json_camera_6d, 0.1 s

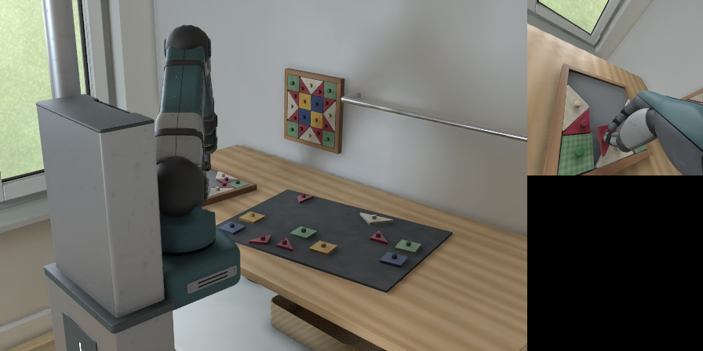R -174 12 1896, 1 94 34, 0 -34 94, 0, tips 15 37 124, 16 56 125, 6 44 69. Base. Camera 710, 0 -94 -34
{"arm": {"position": [-0.174, 0.012, 1.896], "rotation": [-1.000, 0.006, -0.001, -0.003, -0.340, 0.941], "gripper": 0.000, "thumb": [0.015, 0.037, 0.124], "index": [0.016, 0.056, 0.125], "middle": [0.006, 0.044, 0.069]}, "base": [0.000, 0.000, 0.000]}

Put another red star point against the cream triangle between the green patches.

{"arm": {"position": [-0.175, 0.023, 1.900], "rotation": [-1.000, -0.011, 0.006, 0.009, -0.339, 0.941], "gripper": 0.000, "thumb": [0.015, 0.039, 0.123], "index": [0.016, 0.053, 0.124], "middle": [0.006, 0.044, 0.069]}, "base": [0.000, 0.000, 0.000]}
